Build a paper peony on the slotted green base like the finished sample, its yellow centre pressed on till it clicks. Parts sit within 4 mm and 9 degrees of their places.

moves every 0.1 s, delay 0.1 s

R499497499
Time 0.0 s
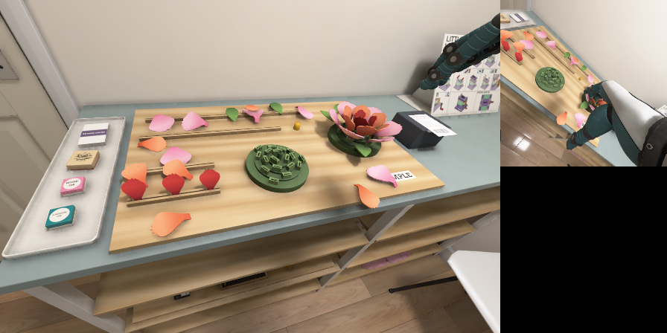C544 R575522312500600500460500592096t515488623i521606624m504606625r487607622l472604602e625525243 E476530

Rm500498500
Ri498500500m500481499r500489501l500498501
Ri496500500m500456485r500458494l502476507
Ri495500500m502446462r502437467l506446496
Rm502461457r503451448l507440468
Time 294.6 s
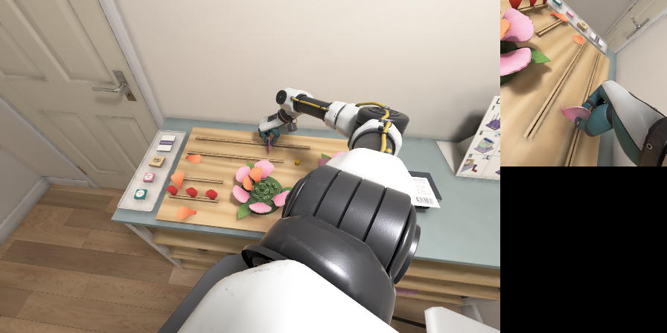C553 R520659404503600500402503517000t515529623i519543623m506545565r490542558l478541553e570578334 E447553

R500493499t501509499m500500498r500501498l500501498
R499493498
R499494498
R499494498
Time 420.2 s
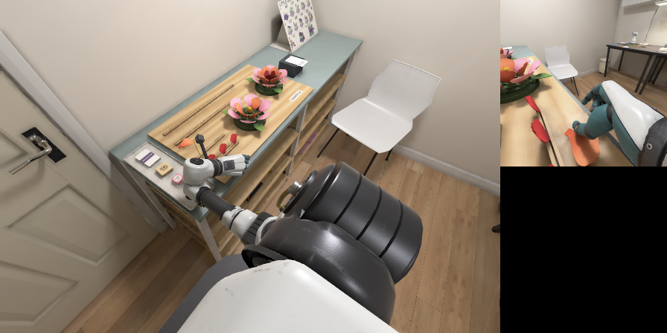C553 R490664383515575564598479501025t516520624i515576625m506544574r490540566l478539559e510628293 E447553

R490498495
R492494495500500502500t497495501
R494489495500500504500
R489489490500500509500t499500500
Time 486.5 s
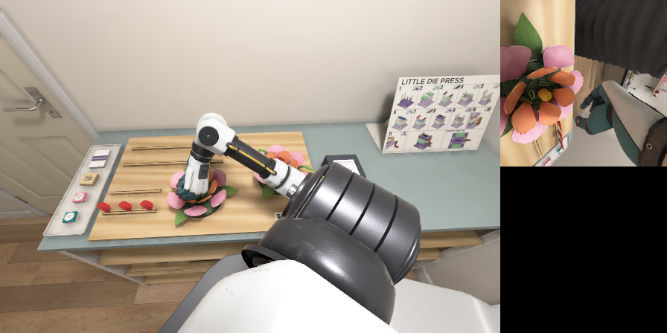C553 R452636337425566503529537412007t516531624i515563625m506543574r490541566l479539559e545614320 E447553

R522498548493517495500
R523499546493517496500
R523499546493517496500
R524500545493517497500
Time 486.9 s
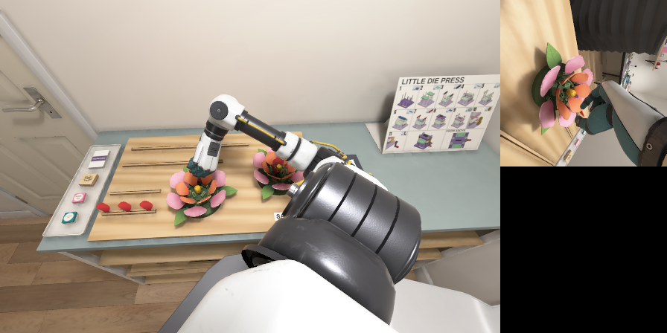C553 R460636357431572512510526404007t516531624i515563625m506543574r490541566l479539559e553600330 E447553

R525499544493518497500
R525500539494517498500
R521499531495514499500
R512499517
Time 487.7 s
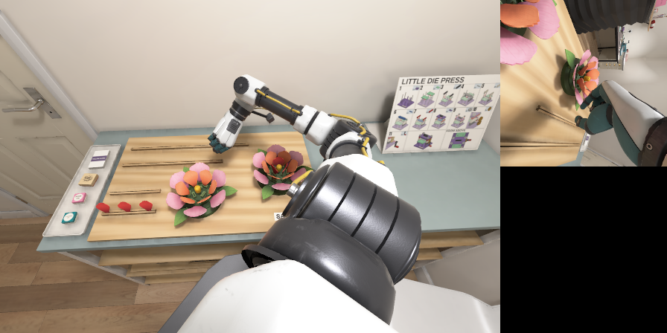C553 R473637377439576522484515403007t516531624i515563625m506543574r490541566l479539559e558590334 E447553

R500499499500501500500 B499499502
B497498511
R500498499 B493497526
B488495542
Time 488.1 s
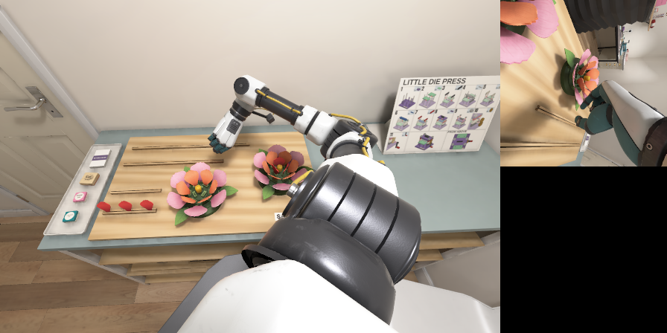C553 R473637378439576522483515403007t516531624i515563625m506543574r490541566l479539559e558590335 E447553

B485493555
B483491563
B483491565
B483491563
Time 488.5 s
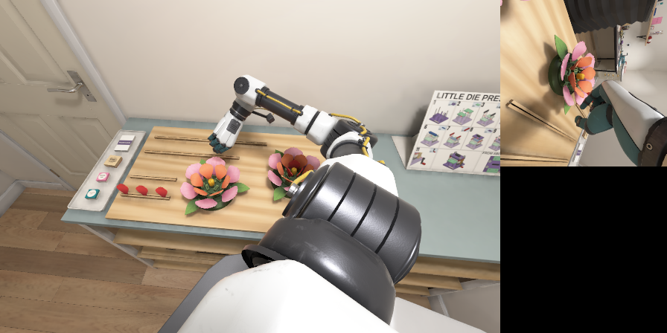C553 R473637378439576523483515403007t516531624i515563625m506543574r490541566l479539559e557590336 E447553

B485493555
B489495542
B493497527
hold
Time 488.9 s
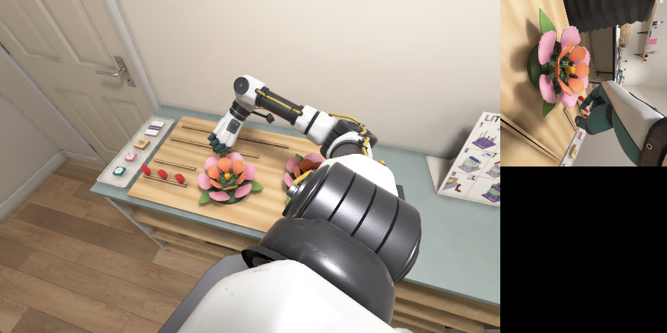C553 R473637378439576523483515403007t516531624i515563625m506543574r490541566l479539559e557590335 E447553

hold
R497499499499500500500 B500500500
R489500494491503499500
R479501488482505498500
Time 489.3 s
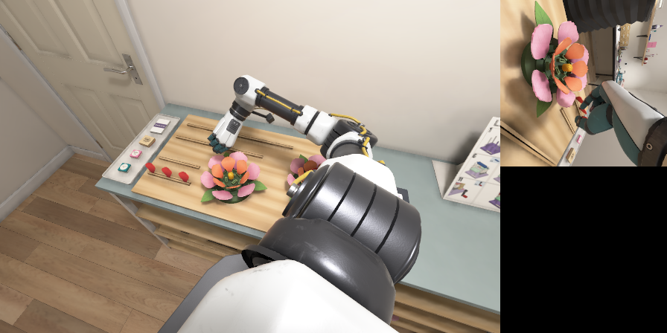C553 R472637377439577521483513402007t516531624i515563625m506543574r490541566l479539559e557592334 E447553

R470501484474507496500
R464502482471507495500
R461502481469506493500
R460504481469506492500
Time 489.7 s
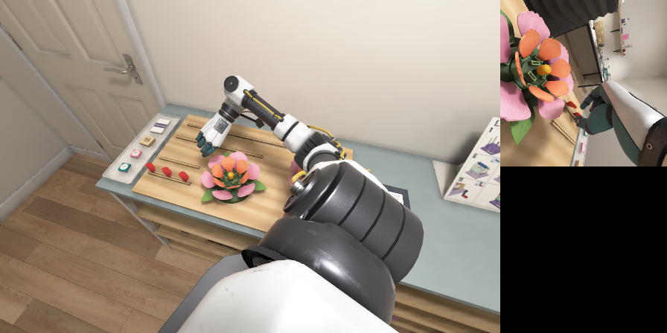C553 R460638370445583497473479406007t516531624i515563625m506543574r490541566l479539559e535603333 E447553

R463510483471505492500
R469518484476504492500
R481522489485502495500
R493522495
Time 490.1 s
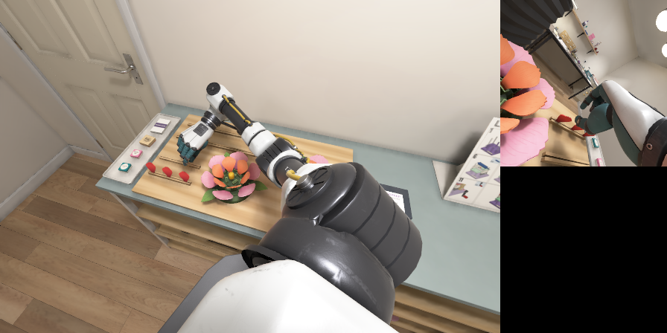C553 R447644363453582468464449422007t516531624i515563625m506543574r490541566l479539559e515604332 E447553

R500513498
R502504499
hold
hold
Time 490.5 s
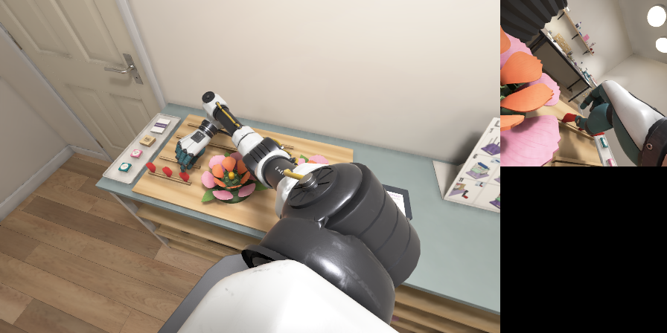C553 R446649362453582466463448423007t516531624i515563625m506543574r490541566l479539559e512603332 E447553

hold
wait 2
R501497497
hold
hold
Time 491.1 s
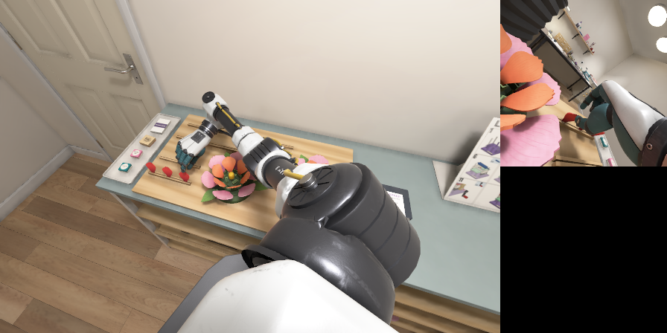C553 R446649362453582467463448423007t516531624i515563625m506543574r490541566l479539559e513604332 E447553

hold
R499499498
R499501497499500499500
R498504497
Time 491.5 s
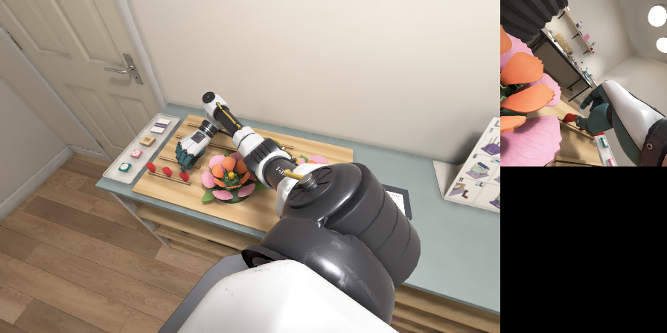C553 R446650362454582466463448423007t516531624i515563625m506543574r490541566l479539559e512604332 E447553

R497506496
R496507496
R496506497
R497505497
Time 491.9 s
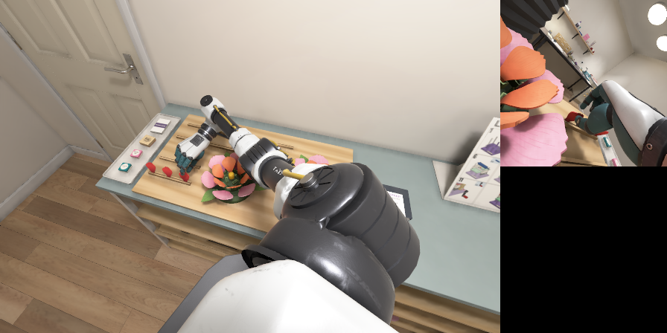C553 R445653361454582466463447424007t516531624i515563625m506543574r490541566l479539559e509603332 E447553

R498504497
R499502498
hold
hold
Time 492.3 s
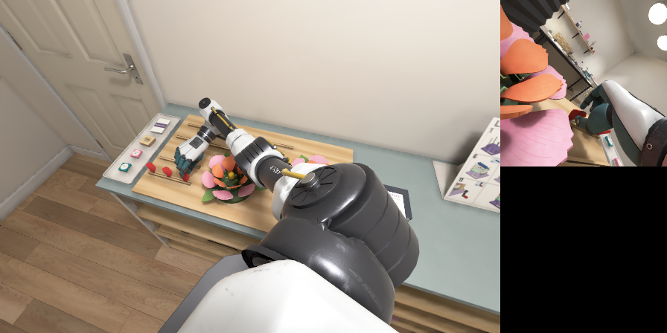C553 R444655361454582466463447423007t516531624i515563625m506543574r490541566l479539559e507602332 E447553

Rt499504500i500496500
hold
Rt500504500i501496500
Rt500504500i500496500
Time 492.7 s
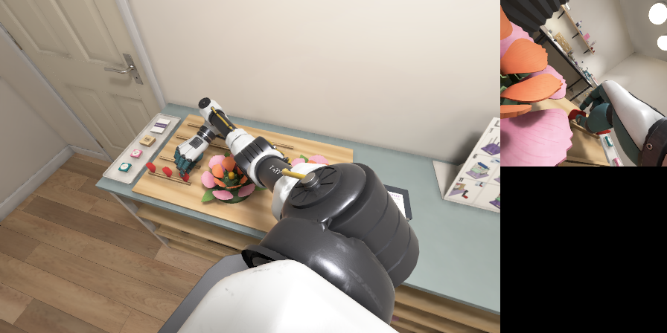C553 R444655361454582466463447423001t515535624i516559625m506543574r490541566l479539559e507602332 E447553

Rt500504500i500496500
Rt500504500i500496500
Rt500504500i501495500
Rt500504500i501495500
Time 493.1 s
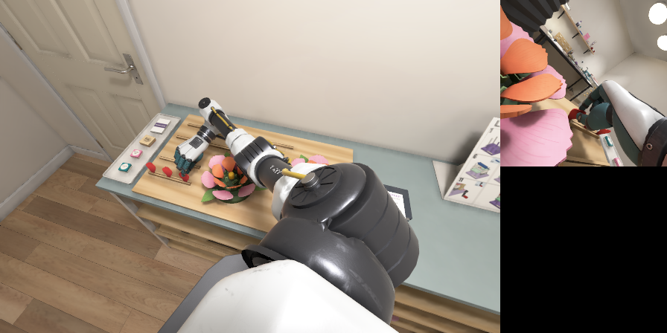C553 R444655361454582466463447423000t515539624i516555626m506543574r490541566l479539559e507602332 E447553

Rt500502499i500498499
Rt501506498i501494497m500500498r500500499l500500499
Rt501508497i501492496m500500497r500500497l501500497
Rm500500497
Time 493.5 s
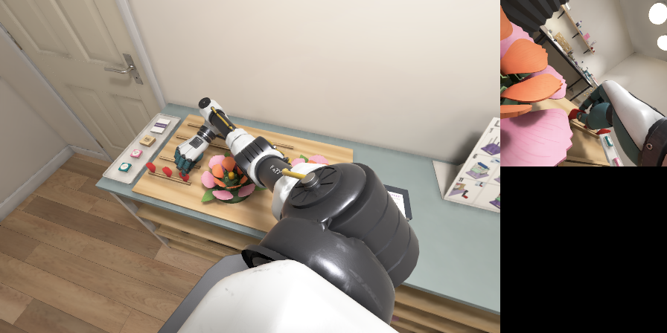C553 R444655361454582466463447423000t515540624i516554625m506543572r490540564l479539558e507602332 E447553

Rt501508497m500500497r500500497l501501497
Rm500500497r500500497
Rm500500497l500500498
Ri501492498m500500497r500500497l500500498
R501498498501500500500
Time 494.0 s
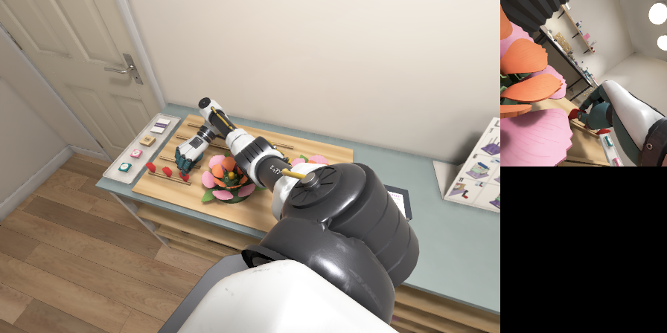C553 R444655361454582466463447423000t515541624i516554625m506543568r490540560l479540555e507602332 E447553

R500497497503500499500t501507498m500500497r500501497l500501498
R500494495505500499500
R500484495505500499500
R502472496504500499500m500501498r499501499l500501499
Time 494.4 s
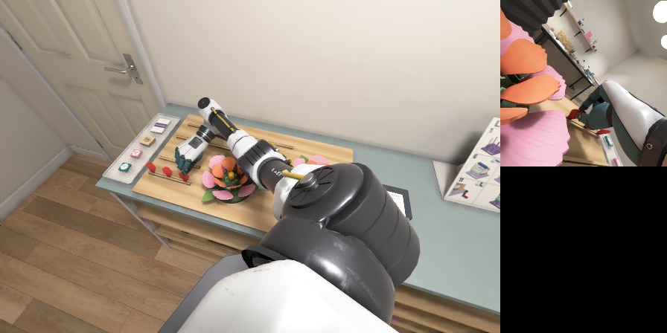C553 R444654360455584470462451421000t515540624i516553626m506543565r491541557l479540552e512606330 E447553

R509464497
R518463498
R524470498m500501499r500501499l500501499
R524478498
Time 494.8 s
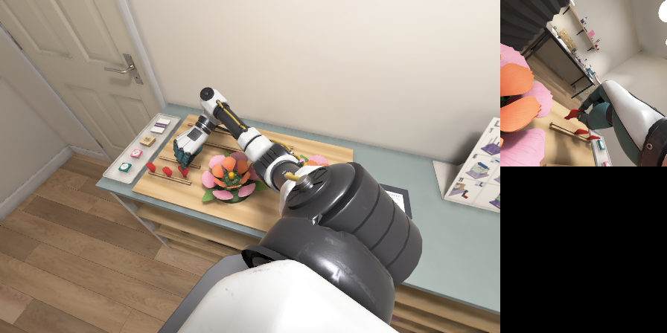C553 R449640360456585472462454420000t515540624i516553626m506545563r490542557l478541552e524606332 E447553

R516488497
hold
hold
hold
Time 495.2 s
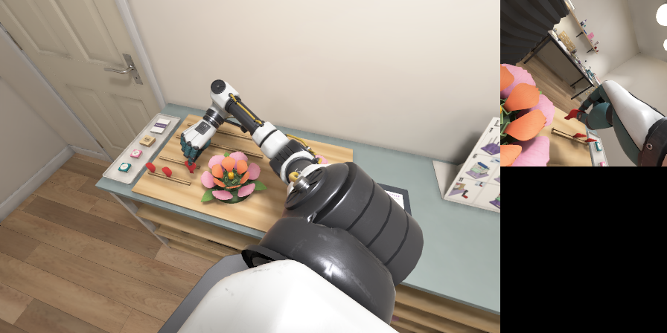C553 R454636360456585472462454420000t515540624i516553626m506545563r490543556l478542551e529605332 E447553

hold
hold
R501499500
hold
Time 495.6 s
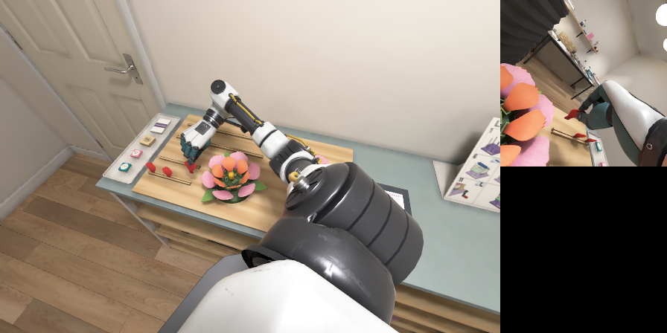C553 R454637360456585472462454420000t515540624i516553626m506545563r490543556l478542551e529605332 E447553

hold
hold
R499485498
R500473497
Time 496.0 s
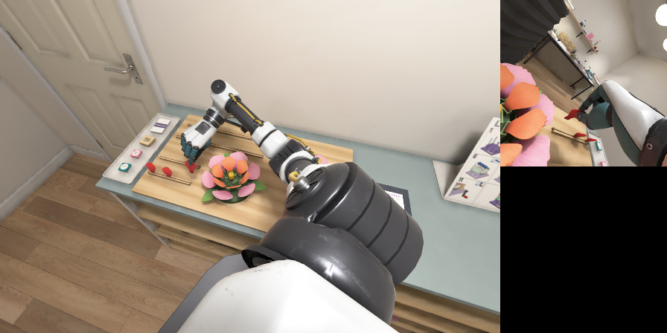C553 R454636360456585472462454420000t515540624i516553626m506545563r490543556l478542551e530604333 E447553

R500466497
R501469497
R500479498t502508497
hold
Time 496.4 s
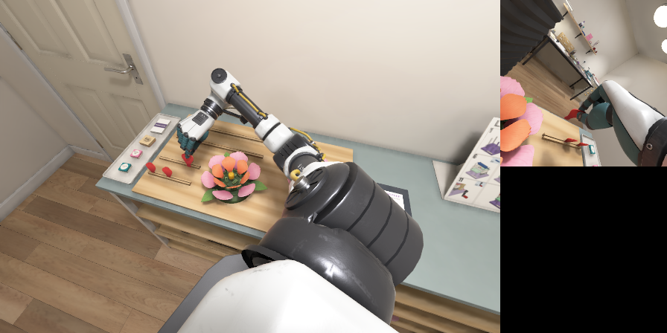C553 R454625360456585472462454420000t515540624i516553626m506545563r490543556l478542551e533601335 E447553

hold
hold
B497499499
B487496497
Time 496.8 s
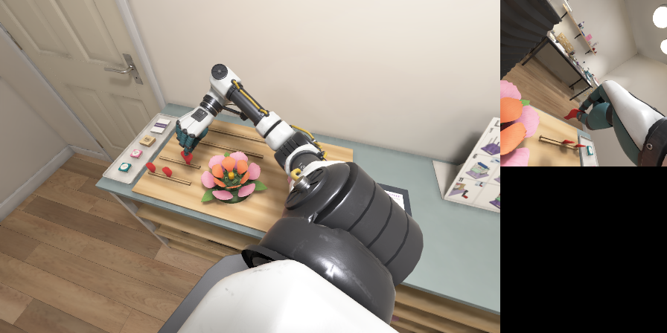C553 R454624360456585472462454420000t515540624i516553626m506545563r490543556l478542551e533601335 E447553

B477493494
B474492493
B480494494
hold
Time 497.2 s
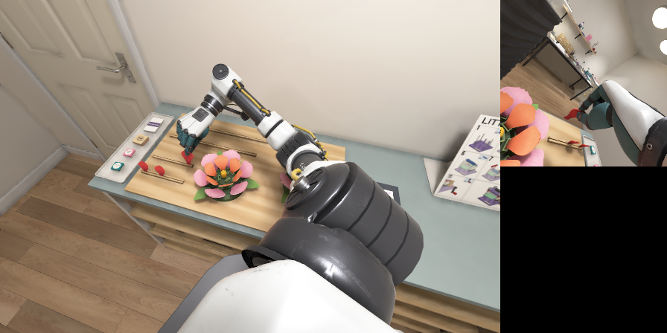C553 R454623359455585472462454420000t515540624i516553626m506545563r490543556l478542551e534601335 E447553

hold
hold
hold
R503498499
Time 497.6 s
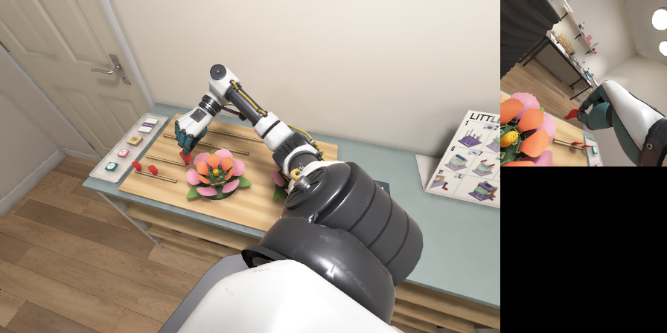C553 R453624359456585472462454420000t515540624i516553626m506545563r490543556l478542551e532601335 E447553

hold
hold
hold
hold
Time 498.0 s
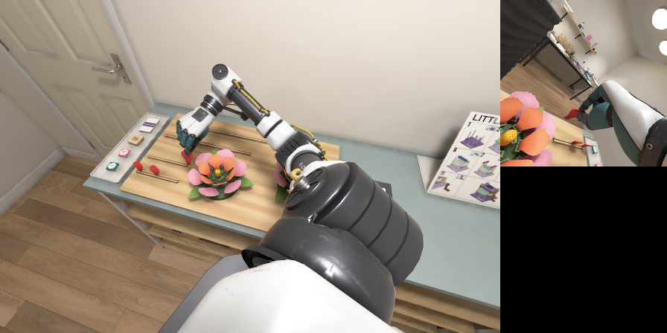C553 R454624360456585472462454420000t515540624i516553626m506545563r490543556l478542551e532601335 E447553

hold
hold
R515501503502500499500
R531504507504501497500
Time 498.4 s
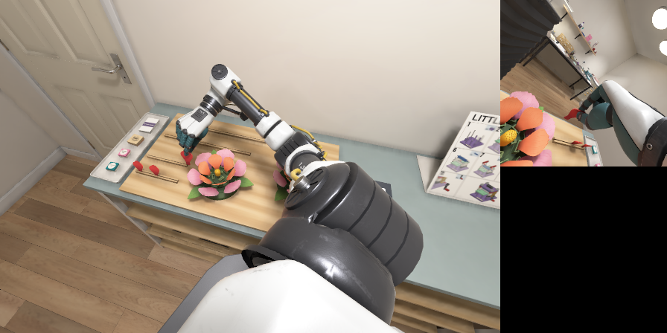C553 R454624360456585472462454420000t515540624i516553626m506545563r490543556l478542551e534600335 E447553

R544508510505501496500
R546512510505502496500
R538523508505501496500
R525531505503501497500
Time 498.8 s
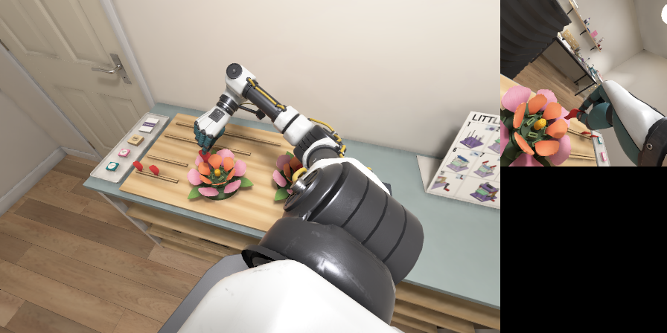C553 R471629364460589479458461418000t515540624i516553625m506545563r490543556l478542551e549594336 E447553

R511532501
R503525499
R499514498
hold
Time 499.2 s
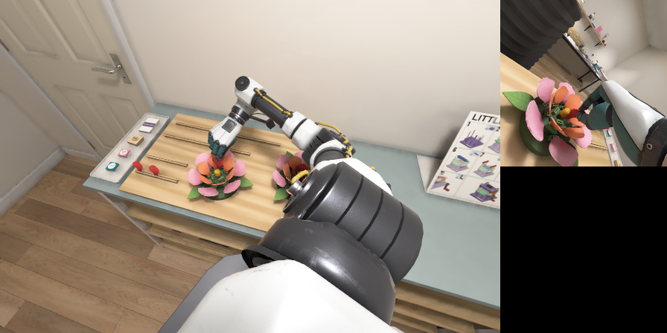C553 R476641365461590480457463418000t515540624i516553625m506545563r490543556l478542551e548598334 E447553

hold
hold
hold
R501500502499498501500
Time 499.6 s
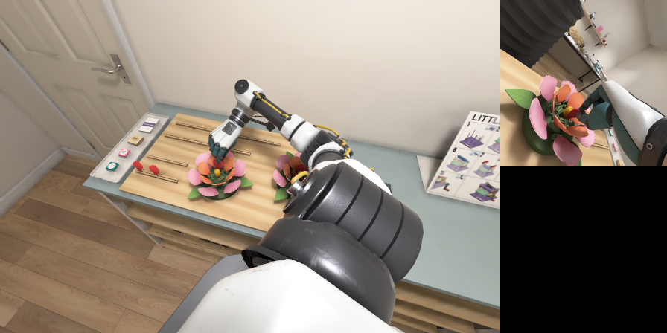C553 R475641365461590480457464417000t515540624i516553626m506545563r490543556l478542551e548598334 E447553

R502502503498497503500
R501503502
R500502499
R500502498
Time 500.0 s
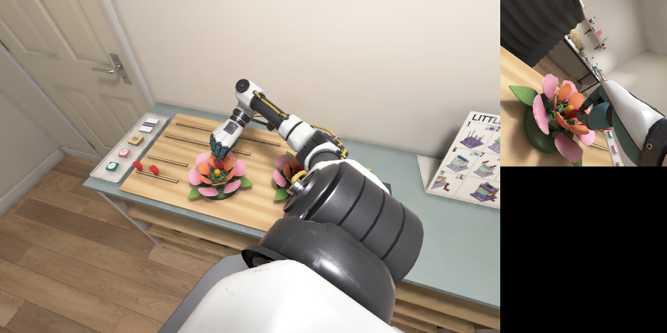C553 R476643366459589478460461417000t515540624i516553625m506545563r490543556l478542551e545599334 E447553

R500502498
R500502499
R500502499
R500503499
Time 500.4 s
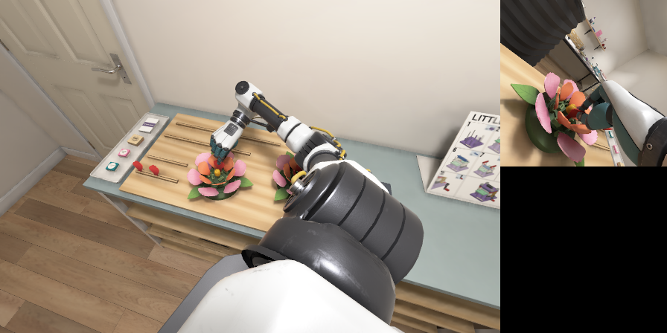C553 R476644366459589478460461417000t515540624i516553625m506545563r490543556l478542551e544600334 E447553

R500503498
R499503498
R499503498
R500501499
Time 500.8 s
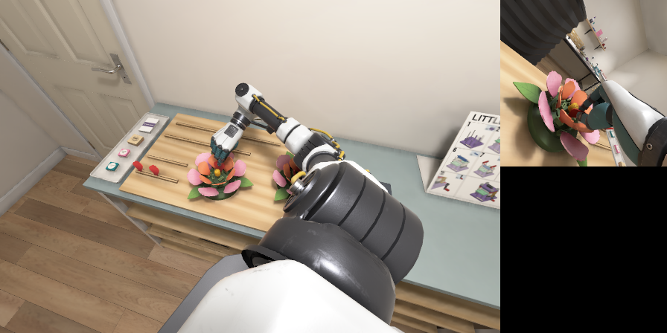C553 R476646366460589478460461417000t515540624i516553625m506545563r490543556l478542551e544600333 E447553

R500499499
hold
hold
Rt501504499i501496499
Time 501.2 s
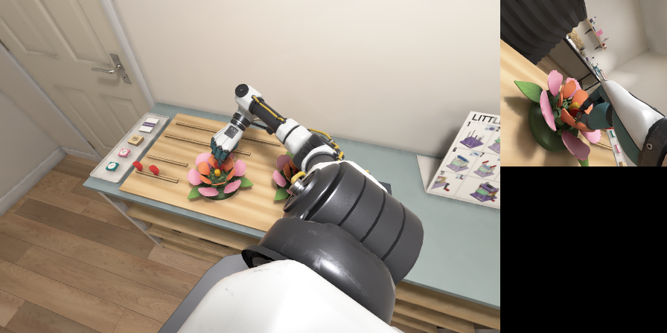C553 R476646366460589478460461417000t515540624i516553626m506545563r490543556l478542551e544600333 E447553

Rt500499500i500499500
Rt500498500i500502500
Rt500496500i499504500
Rt500494500i499508499m500500502r500499502l500499501
Rm500497504r500497503l501498505
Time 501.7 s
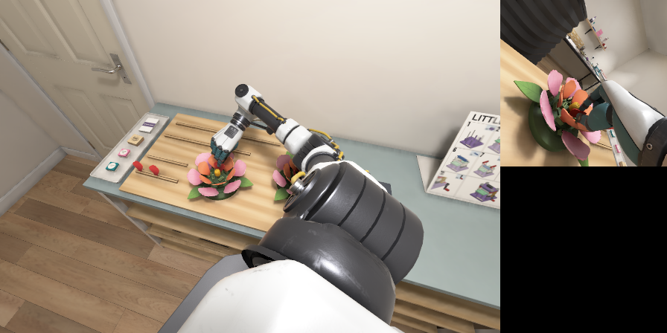C553 R476647366460589478460461417000t515536624i516557625m506545563r490542556l478542551e544601333 E447553

Rm500499504r500498506l500499503
Rm500499507r500499504l501498505
Rr500500503l500499504
Rm500501504r500500502
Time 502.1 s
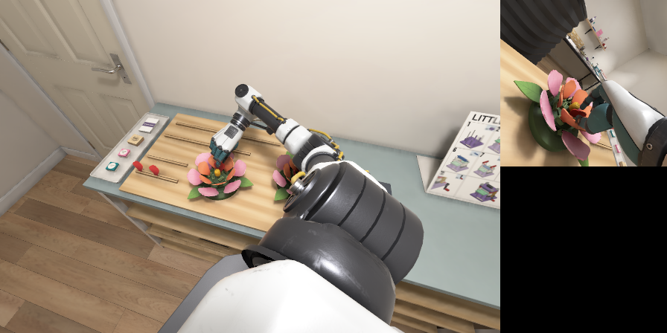C553 R476647366460589478460461417005t515533624i515562625m507543571r490540562l479539557e544601333 E447553

Rm500500502r500500502l500500502
Rm500500502r500500502
Rr500500502l501500501
R500497498m500500502r500500502
R504488499
R507476499t500499500
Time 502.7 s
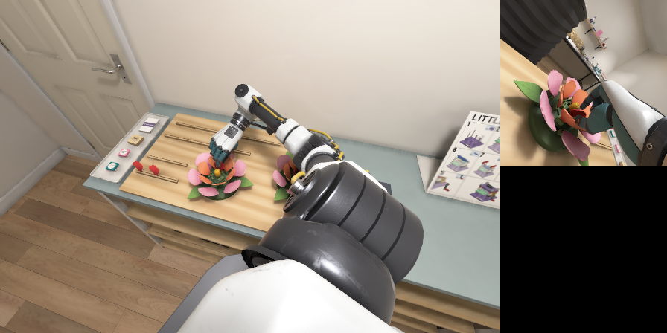C553 R476646366460589478460461417005t515533624i515562625m507543574r490540566l479539559e545600333 E447553

R508463499
R505458498t500499500
R502475498
R500497499
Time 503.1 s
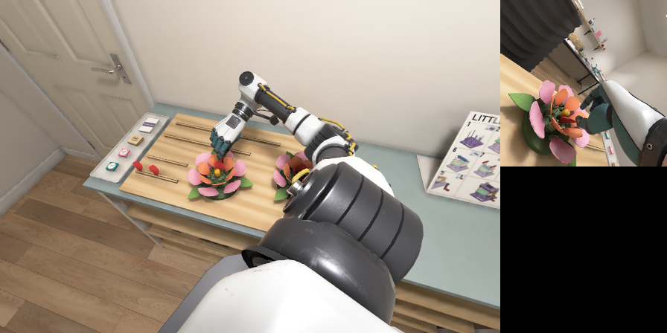C553 R479632366460589478460461417006t515532624i515562625m507543574r490540566l479539559e552592336 E447553

R499506499
hold
hold
hold
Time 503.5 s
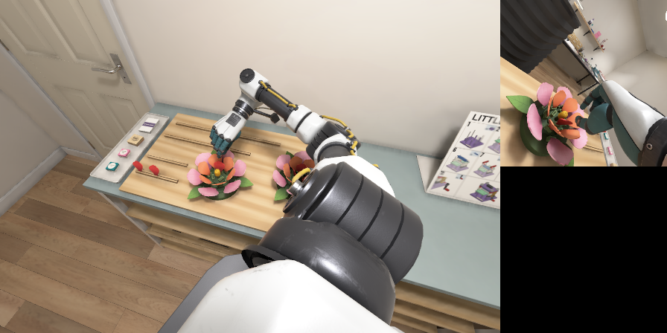C553 R479634366460589478460461417006t515532624i515562625m507543574r490540566l479539559e551593336 E447553

hold
B502505497
B505513492
B509523487
B514532482
